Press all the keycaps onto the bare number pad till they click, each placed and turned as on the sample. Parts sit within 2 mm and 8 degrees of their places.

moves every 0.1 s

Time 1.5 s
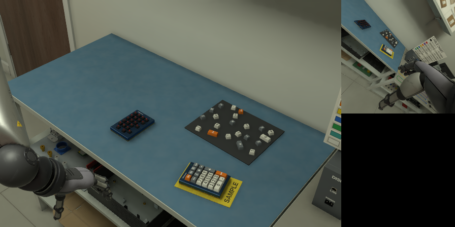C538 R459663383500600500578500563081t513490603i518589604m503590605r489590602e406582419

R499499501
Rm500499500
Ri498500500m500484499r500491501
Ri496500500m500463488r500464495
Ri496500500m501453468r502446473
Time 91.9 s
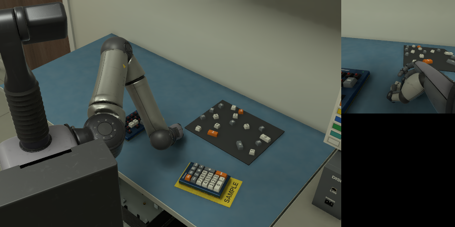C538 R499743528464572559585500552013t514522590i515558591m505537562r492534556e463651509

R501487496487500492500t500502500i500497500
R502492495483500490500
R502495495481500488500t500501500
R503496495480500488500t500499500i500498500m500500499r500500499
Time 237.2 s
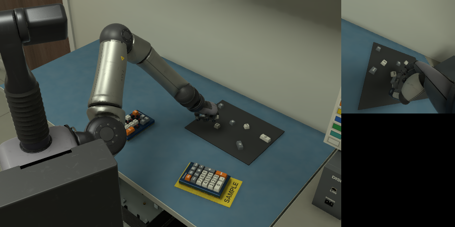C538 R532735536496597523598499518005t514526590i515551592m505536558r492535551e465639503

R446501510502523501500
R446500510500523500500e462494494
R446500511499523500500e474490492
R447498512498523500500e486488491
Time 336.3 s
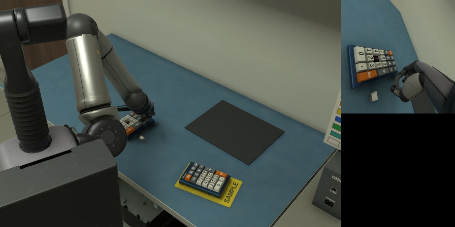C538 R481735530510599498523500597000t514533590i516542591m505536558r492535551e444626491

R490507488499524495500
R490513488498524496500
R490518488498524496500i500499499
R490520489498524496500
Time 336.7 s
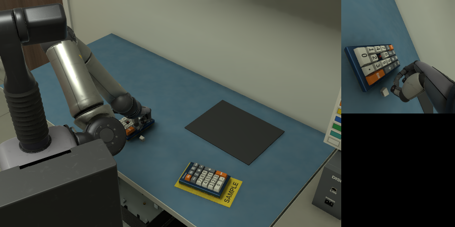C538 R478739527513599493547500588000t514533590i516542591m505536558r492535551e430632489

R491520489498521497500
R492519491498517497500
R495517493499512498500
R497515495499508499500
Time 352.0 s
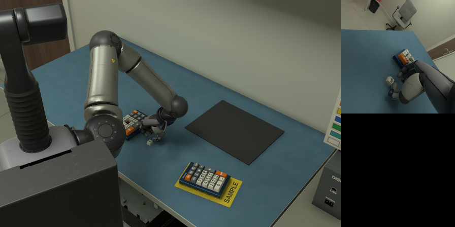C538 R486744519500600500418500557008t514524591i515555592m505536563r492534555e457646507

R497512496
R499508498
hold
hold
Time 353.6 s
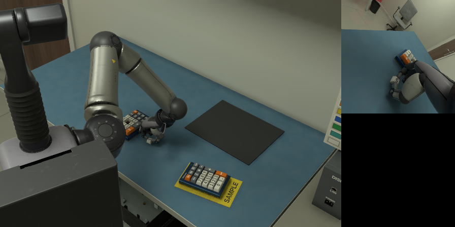C538 R485744518500600500417500556005t514526591i515551591m505536558r492535552e456646507

R493477505500487500500
R491478508500482500500
R489479511500478500500
R488485512500476500500
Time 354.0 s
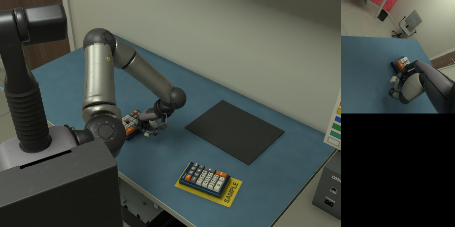C538 R483737520500600500409500542005t514526591i515551591m505536558r492535551e452643505

R487491512500475500500
R487496512500475500500
R486499512500475500500
R486499512500475500500
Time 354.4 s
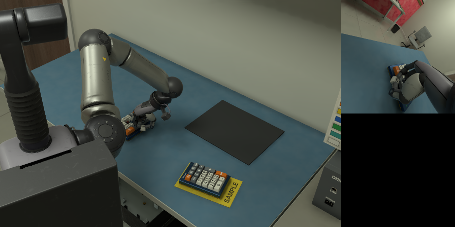C538 R479735524500600500401500516005t514526591i515551591m505536558r492535551e449644505

R487500511500475500500
R487499511500474500500
R487499512500474500500
R487499512500475500500
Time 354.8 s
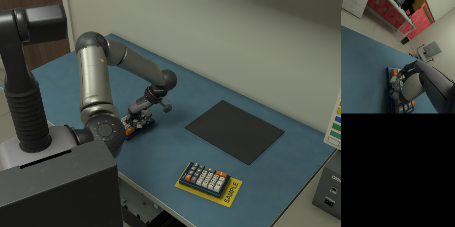C538 R475735528500600500401500488005t514526591i515551591m505536558r492535551e447647505

R486500512500475500500
R486500512500475500500
R486499512500475500500
R487499512500475500500
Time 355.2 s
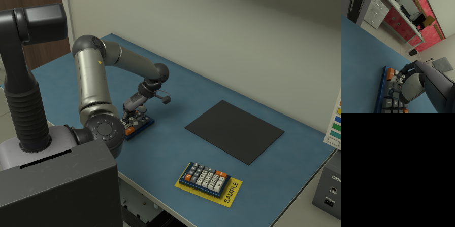C538 R471735532500600500407500462005t514526591i515551591m505536558r492535551e444650506

R487499512500475500500
R487499512500475500500
R487500511500475500500
R488502510501478500500
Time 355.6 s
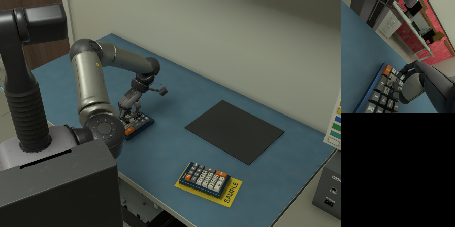C538 R467735536500600500421500439005t514526591i515551591m505536558r492535551e442653506

R490505508501482500500t501503499i500498500
R493505505500487500500
R496505503500492500500
hold
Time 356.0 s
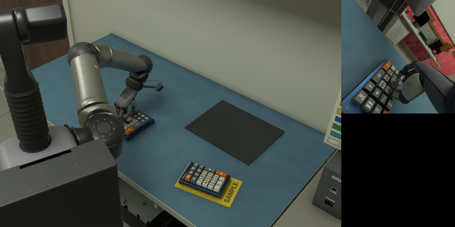C538 R464737538500600500432500426005t515527591i515551592m505536558r492535551e440656507

R499502500
hold
hold
hold
R499501500500498500500
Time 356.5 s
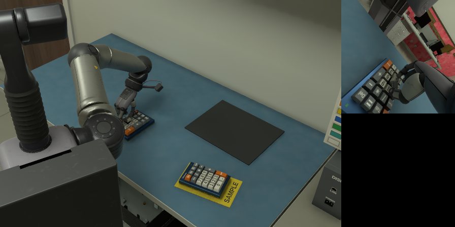C538 R464738538500600500433500425005t515527591i515551592m505536558r492535551e440656507

R499503500500497500500t501502499
R499505500
R500506500t500501499m500500501
R500505499r500500501
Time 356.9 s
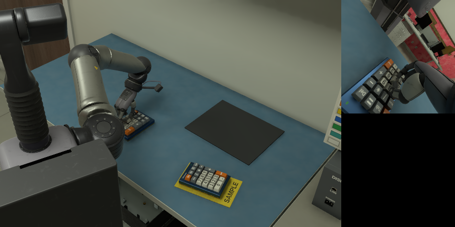C538 R464739539500600500435500424005t515526591i515551592m505536558r492535551e440658507

R500504499i500499499
Rt500501500i500499500r500499500
Rt501500500i500501500m500500499r500500499
Rt501498500i500503500
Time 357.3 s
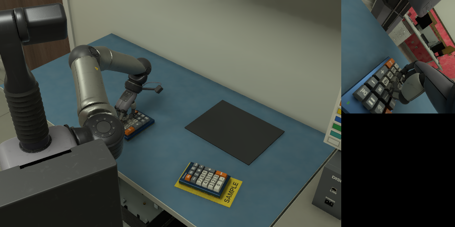C538 R464740539500600500435500424005t515526591i515551592m505536558r492534552e440658508

Rt500498500
hold
R499499499
R498497501t500499500
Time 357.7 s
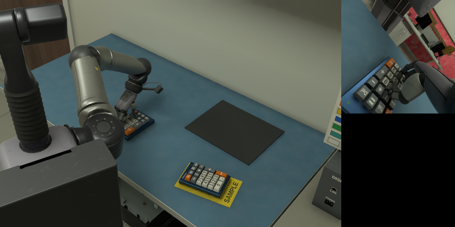C538 R464740539500600500435500424008t515524590i515553591m505536558r492535551e440658508

R497495502i499502501
R497494502t500501500
Rm500500502r500499502
Rt499501500m500500503r500499503
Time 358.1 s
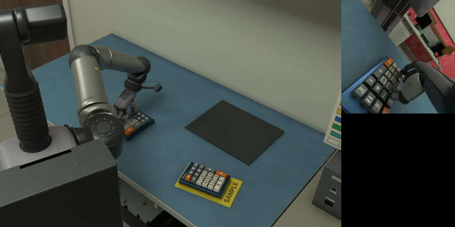C538 R463739539500600500435500424008t515524590i514555592m505536558r492535551e440658507

R499499499m500500504r500499503
Rr500500503
hold
hold
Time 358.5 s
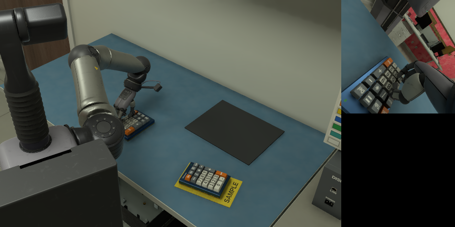C538 R463739539500600500435500424008t514525590i514555592m505536562r492534555e440658507

hold
Ri500500499
R500499498
hold
hold
R500499499
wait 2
R497499492494500505500
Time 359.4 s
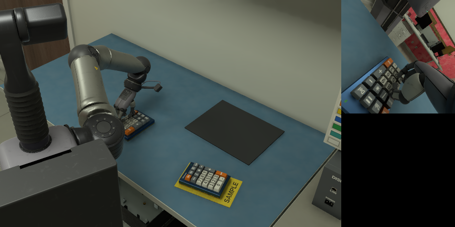C538 R463739539500600500435500424008t514525590i515555591m505536562r492534556e440658507

R494499487489500509500
R495502487489500509500
R497506492
R499511496497500503500
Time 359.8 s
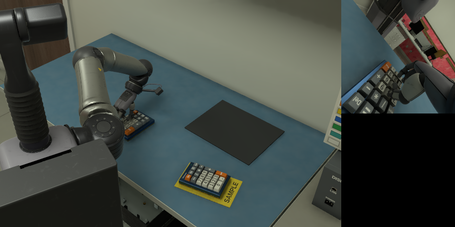C538 R462740536492599490436487424008t514525590i515555591m505536562r492534556e443660509

R500513498
R500513499
R499512499t501498503
hold
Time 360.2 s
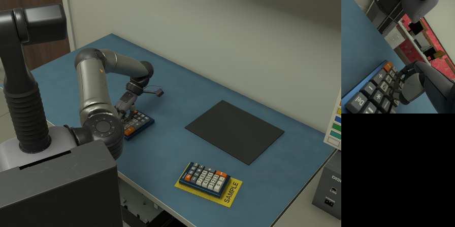C538 R462741536491599490436487424007t514526587i515555591m505536562r492534556e444661509

Rt501497505
Ri500499501
Rt502496506
R499508499
R499499499t502495506
R498486500499500500500t501490507i499505501
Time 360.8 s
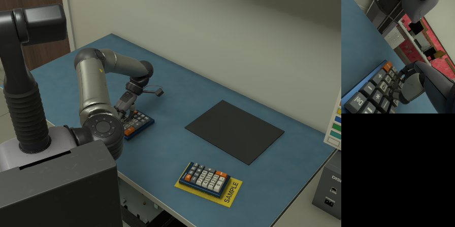C538 R462740536491599490436487424007t514526589i515554592m505536562r492534556e444661509

R495472505502500498500t500482506i498512500
R493461512505500496500t500481503i499511499
R490457516507500494500t499491499
R488461518507500493500t499500497
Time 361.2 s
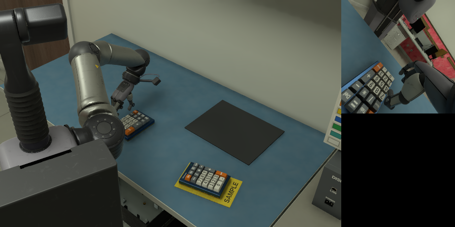C538 R460730540496600495436493424030t514509593i513566591m505536562r492534556e441655507

R490468515506500494500t499504497
R493475511505500496500
R496484506
hold
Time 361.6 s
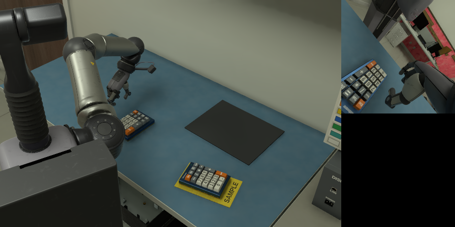C538 R458722543500600500436500424026t514512591i513566591m505536562r492534556e438650504

hold
hold
hold
hold
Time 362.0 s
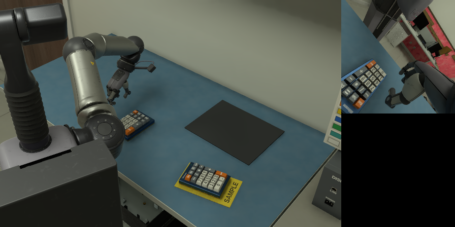C538 R458722544500600500436500424026t514512591i513566591m505536562r492534556e438650504

hold
hold
hold
hold
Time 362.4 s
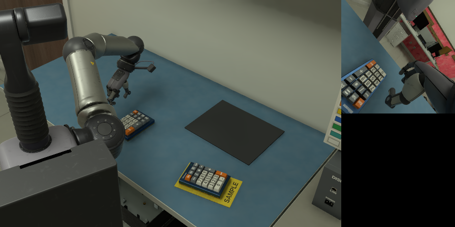C538 R458722544500600500436500424026t514512591i513566591m505536562r492534556e438650504

done
